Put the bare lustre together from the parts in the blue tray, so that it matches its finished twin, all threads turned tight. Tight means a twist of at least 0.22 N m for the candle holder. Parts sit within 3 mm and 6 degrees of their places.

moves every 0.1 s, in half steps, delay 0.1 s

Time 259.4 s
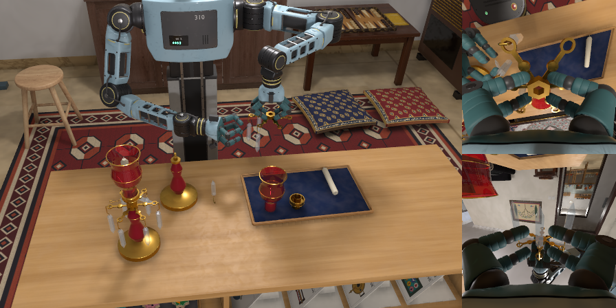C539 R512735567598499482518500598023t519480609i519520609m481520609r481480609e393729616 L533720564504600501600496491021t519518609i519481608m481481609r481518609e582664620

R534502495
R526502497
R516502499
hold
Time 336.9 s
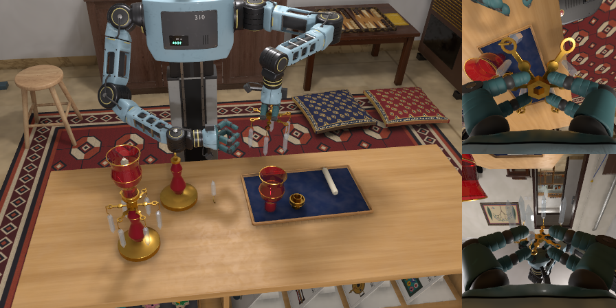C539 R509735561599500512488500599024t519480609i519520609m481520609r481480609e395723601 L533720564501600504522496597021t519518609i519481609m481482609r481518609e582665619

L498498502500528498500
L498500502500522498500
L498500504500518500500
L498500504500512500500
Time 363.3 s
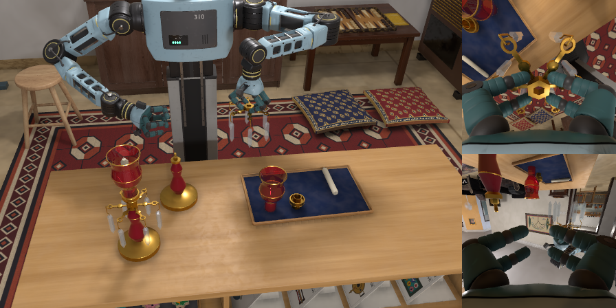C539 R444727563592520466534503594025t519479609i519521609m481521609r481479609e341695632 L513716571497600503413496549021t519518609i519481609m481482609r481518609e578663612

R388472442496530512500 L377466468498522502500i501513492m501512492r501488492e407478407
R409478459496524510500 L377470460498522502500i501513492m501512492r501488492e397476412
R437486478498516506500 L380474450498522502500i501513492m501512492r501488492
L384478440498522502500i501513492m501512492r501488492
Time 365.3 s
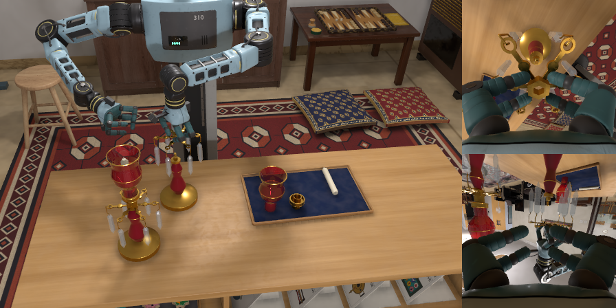C539 R420721551581527448552509585025t519479609i519521609m481521609r481479609e337683641 L457722538497600504439495579021t519518609i519481609m481482609r481518609e522666580

Li501513492m501512492r501488492
Li501513492m501512492r501488492
R504502502 L504500504i501513492m501512492r501488492
R506502502 L506500504i501513492m501512492r501488492
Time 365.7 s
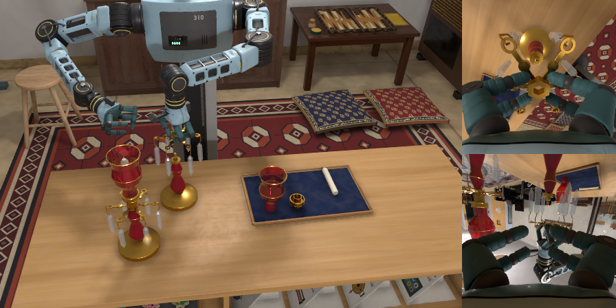C539 R420721551581527448552509585025t519479609i519521609m481521609r481479609e337683641 L457722538497600504439495579021t519518609i519481609m481482609r481518609e522666580

Li501513492m501512492r501488492
Li501513492m501512492r501488492
R504502502 Li501513492m501512492r501488492
Li501513492m501512492r501488492
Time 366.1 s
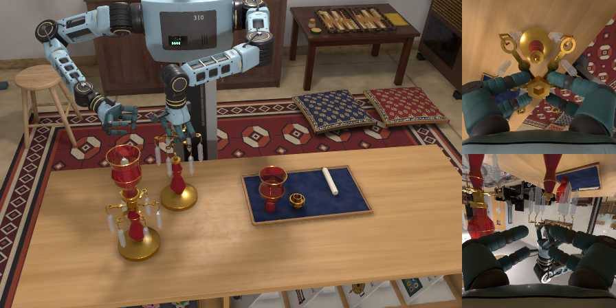C539 R420721551581527448552509585025t519479609i519521609m481521609r481479609e337683641 L458723539497600504439495579021t519518609i519481609m481482609r481518609e522666580

Li501513492m501512492r501488492
Li501513492m501512492r501488492
Li501513492m501512492r501488492
Li501513492m501512492r501488492
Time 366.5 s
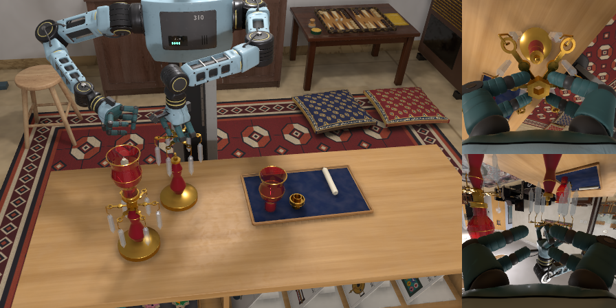C539 R421721551581527448552509585025t519479609i519521609m481521609r481479609e337683641 L458723539497600504439495579021t519518609i519481609m481482609r481518609e522666580

R504502498500498500500t500501500i500499500r500501500 Li501513492m501512493r501488492
R508508494500492496500 Li501513492m501512493r501488492
R512514488500484494500 Li501513492m501512492r501488492
R517522481500476490500 Li501513492m501512492r501488492
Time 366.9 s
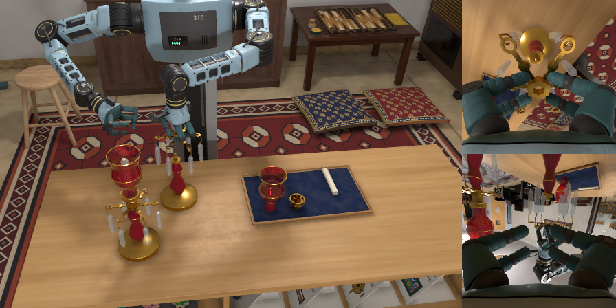C539 R421722551582526449551508586024t519480609i519520609m481521609r481480609e337683640 L458723539497600504439495579021t519518609i519481609m481482609r481518609e522666580

R519526475500470488500 Li501513492m501512492r501488492
R523528471500466488500 Li501513492m501512492r501488492
R525530471500464486500 Li501513492m502512492r501488492
R527530473502464488500 Li501513492m502512492r501488492
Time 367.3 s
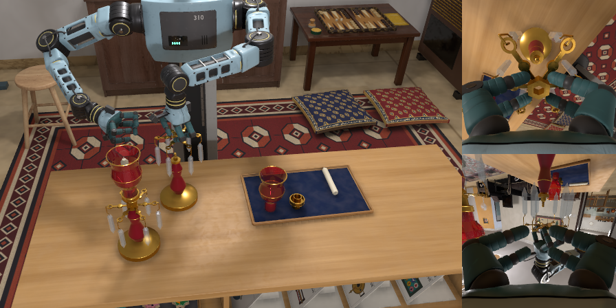C539 R424725547590521461538505592023t519480609i519520609m481521609r481480609e339690632 L457723538497600504439495579021t519518609i519481609m481482609r481518609e522666580

R529530473502464486500 Li501513492m502512492r501488492
R529530473502462488500 Li501513492m502512492r501488492
R529530473502462486500 Li501513492m502512492r501488492
R529530471500462488500 Li501513492m502512492r501488492
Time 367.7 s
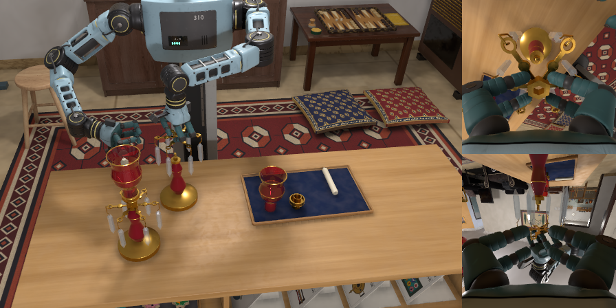C539 R428730543597513480520502598023t519480609i519520609m481521609r481480609e347702622 L458723539497600504439495579021t519518609i519481609m481482609r481518609e522666580

R529530471500464488500 Li501513492m502512492r501488492
R529530473500464488500 Li501513492m502512492r501488492
R529528475502466488500 Li501513492m502512492r501488492
R525524479502470490500 Li501513492m502512492r501488492
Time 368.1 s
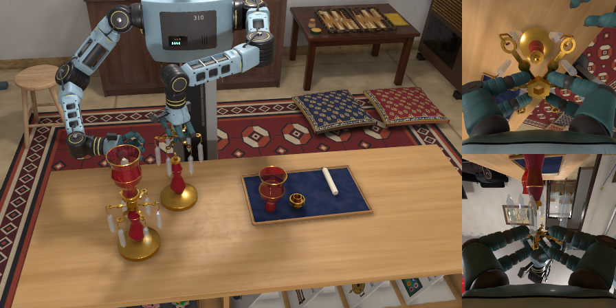C539 R432734538600506501499501600023t519480609i519520609m481521609r481480609e359710609 L458723538497600504439495579021t519518609i519481609m481482609r481518609e522666580

R521518485500478492500 Li501513492m502512493r501488492
Li501513492m502512493r501488492
R508506496500494498500 Li501513492m502512492r501488492
R504502500 Li501513492m502512492r501488492
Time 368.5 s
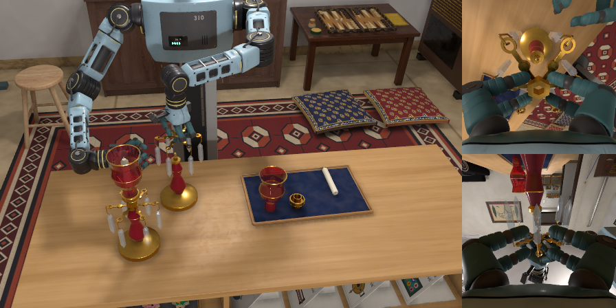C539 R435737536599500515485500599023t519480609i519520609m481521609r481480609e370712599 L458723538497600504439495579021t519518609i519481609m481482609r481518609e522666580

Li501513492m502512492r501488492
Li501513492m502512492r501488492
Li501513492m502512492r501488492
R510500504500502502500 Li501513492m502512492r502488492
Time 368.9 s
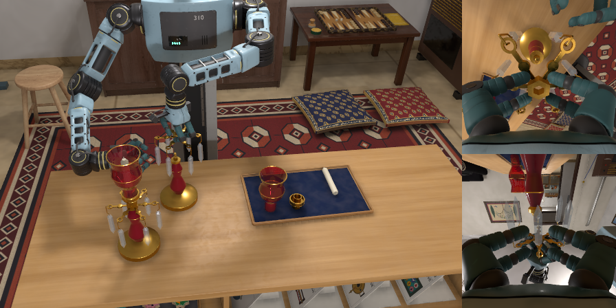C539 R435738535599499516484500599023t519480609i519520609m481521609r481480609e371712598 L457723539497600504439495579021t519518609i519481609m481482609r481518609e522666580

R522500505 Li501513492m502512492r502488492
R536500507 Li501513492m502512492r502488492
R546500510500502502500 Li501513492m502512492r502488492
R546500510 Li501513492m502512492r502488492
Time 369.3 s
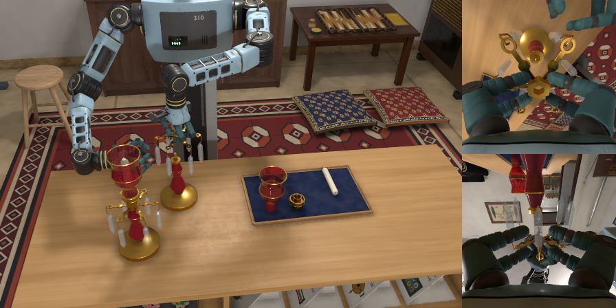C539 R437738536599500515485500599023t519480609i519520609m481521609r481480609e371712598 L457723539497600504439495579021t519518609i519481609m481482609r481518609e522666580

R542500507 Li501513492m502512492r502488492
R528500505 Li501513492m502512492r502488492
Li502513492m502512492r502488492
Li502513492m502512492r502488492
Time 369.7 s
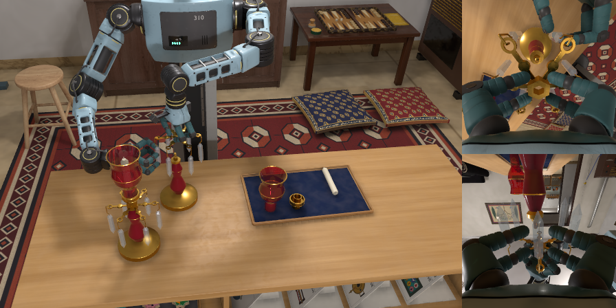C539 R444738537599501515485500599023t519480609i519520609m481521609r481480609e372713599 L458723539497600504439495579021t519518609i519481609m481482609r481518609e522666580

Rt500504500i500496500m500496500r500504500 Li502513492m502512492r502488492
Rt500505500i500495500m500495500r500505500 Li502513492m502512492r502488492
Rt500505500i500495500m500495500r500505500 Li502513492m502512492r502488492
Rt500505500i500495500m500495500r500505500 Li502513492m502512492r502488492
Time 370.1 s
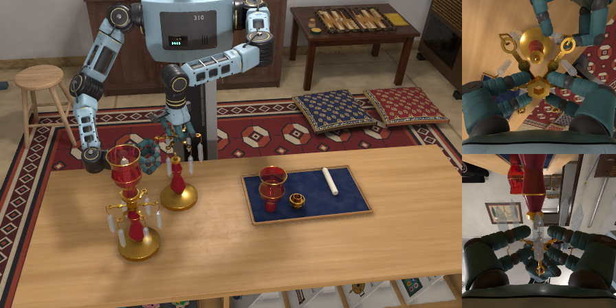C539 R445737537599501515485500599018t519483609i519517609m481518609r481483609e372713599 L457723539497600504439495579021t519518609i519481609m481482609r481518609e522666580

Rt500505500i500495500m500495500r500505500 Li502513492m502512492r502488492
Rt500505500i500497500m500495500r500505500 Li502513492m502512492r502488492
Rt500501499i500499499m500499499r500501499 Li502513492m502512492r502488492
Rt500502497i500496497m500497497r500503497 Li502513492m502512492r502488491
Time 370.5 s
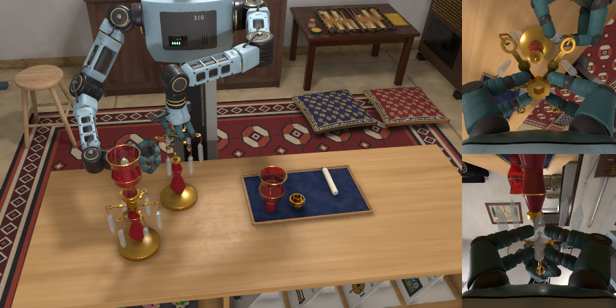C539 R445737537599501515485500599010t519488610i519514610m481514610r481487610e372713599 L458723539497600504439495579021t519518609i519481609m481482609r481518609e522666580

Ri500494496m500496496r500504496 Li502513492m502512492r502488491
Ri500495497 Li502513492m502512492r502488492
Rr500503498 Li502513492m502512492r502488492
Rm500497498 Li502513492m502512492r502488492
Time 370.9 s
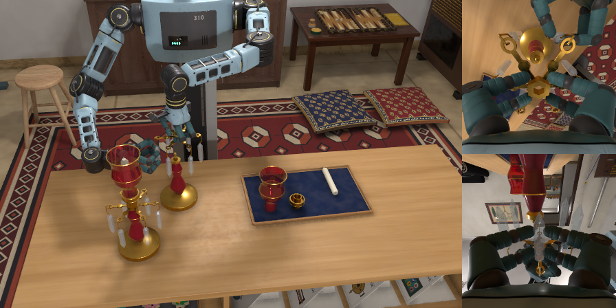C539 R445737537599501515485500599010t519488609i519513609m481513609r481487609e372713599 L458723539497600504439495579021t519518609i519481609m481482609r481518609e522666580

Li502513492m502512492r502488492
Li502513492m502512492r502488491
Li502513492m502512492r502488491
R502500504 Li502513492m502512492r502488492
R502500506 Li502513492m502512492r502488492
Li502513492m502512492r502488492
Li502513492m502512492r502488491
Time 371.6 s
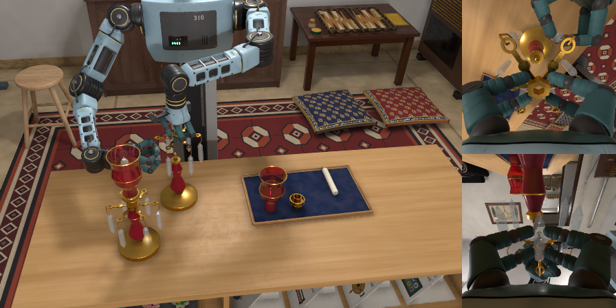C539 R445737537599501514486500599010t519487609i519513609m481513609r481487609e372713599 L458723539497600504439495579021t519518609i519481609m481482609r481518609e522666580

Li502513492m502512492r502488491
Li502513492m502512492r502488492
Li502513492m502512492r502488492
Li502513492m502512492r502488492
Li502513492m502512492r502488491
Li502513492m502512492r502488491
Rt500502499 Li502513492m502512492r502488492
Rt500501500i500498499m500499500r500501500 Li502513492m502512492r502488492
Rt500499500i500501500m500501500r500499500 Li502513492m502512492r502488492
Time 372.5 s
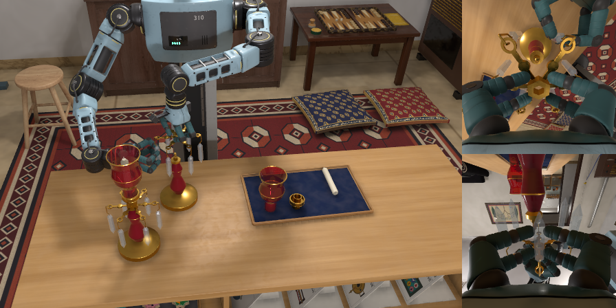C539 R445737537599501515485500599010t519487609i519513609m481513609r481487609e372713600 L458723539497600504439495579021t519518609i519481609m481482609r481518609e522666580

Rt500497500i500503500m500503500r500497500 Li502513492m502512492r502488491
Li502513492m502512492r502488491
Li502513492m502512492r502488492
Rt500497500i500503500m500503500r500497500 Li502513492m502512492r502488492
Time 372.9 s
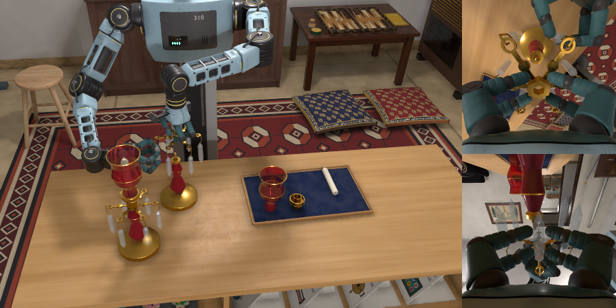C539 R445737537599501515485500599015t519485609i519516609m481516609r481485609e372713600 L458723539497600504439495579021t519518609i519481609m481482609r481518609e522666580

Rt500496500i500504500m500503500r500496500 Li502513492m502512492r502488492
Rm500503500r500496500 Li502513492m502512492r502488491
Li502513492m502512492r502488491
R500502502t500499500 Li502513492m502512492r502488492
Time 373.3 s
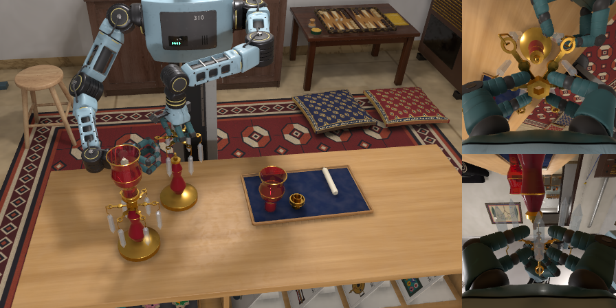C539 R445737537599501515485500599023t519481609i519520609m481519609r481481609e372713600 L458723539497600504439495579021t519518609i519481609m481482609r481518609e522666580

R486502502 Li502513492m502512492r502488492
R468502499 Li502513492m502512492r502488492
R440500496500506500500 Li502513492m502512492r502488491
R416496495500512500500 Li502513492m502512492r502488491
R408492503498524500500 Li502513492m502512492r502488492
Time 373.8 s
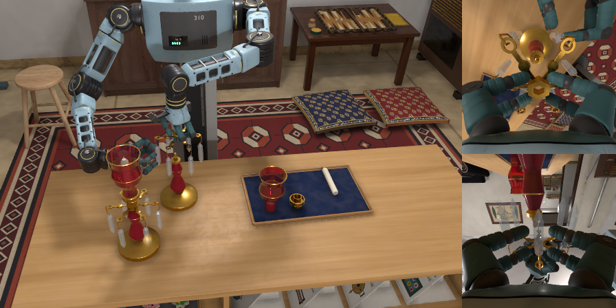C539 R440737537599501514486500599023t519480609i519520609m481520609r481480609e370713600 L458723539497600504439495579021t519518609i519481609m481482609r481518609e522666580

R411484513498534500500 Li502513492m502512492r502488492
R423480525498542500500 Li502513492m502512492r502488492
R435476532500546500500 Li502513492m502512492r502488491
R443474534500548500500 Li502513492m502512492r502488491
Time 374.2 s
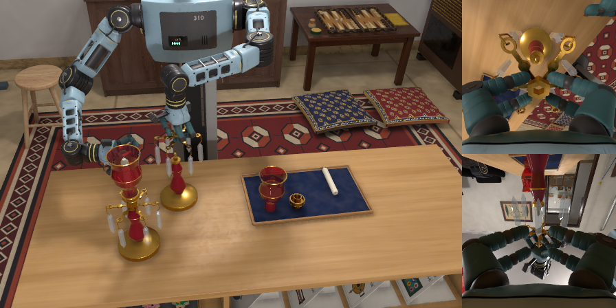C539 R426736537600501498502500600024t519480609i519520609m481520609r481480609e359711610 L457723538497600504439495579021t519518609i519481609m481482609r481518609e522666580

R449474534500548500500 Li502513492m502512492r502488492
R441468542500542498500 Li502513492m502512492r502488492
R430462550500534498500 Li502513492m502512492r502488492
R420456555 Li502513492m502512492r502488491
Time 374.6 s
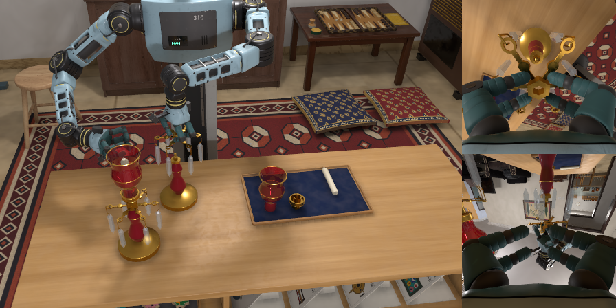C539 R416731542596502472528501596024t519480609i519520609m481520609r481480609e347704627 L458723539497600504439495579021t519518609i519481609m481482609r481518609e522666580

R416454555500504498500 L502498502i502513492m502512492r502488491
R424458547498492498500 Li502513492m502512492r502488492
R439466536498486498500 Li502513492m502512492r502488492
R461478525 Li502513492m502512492r502488492
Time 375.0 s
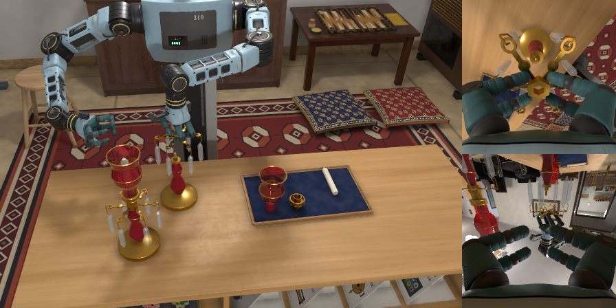C539 R403724550594502465535500594024t519480609i519520609m481520609r481480609e340692638 L457722539497600504439495579021t519518609i519481609m481482609r481518609e522666581

R480488513 Li502513492m502512492r502488491
Li502513492m502512492r502488491
R498500504500498498500 Li502513492m502512492r502488492
Li502513492m502512492r502488492
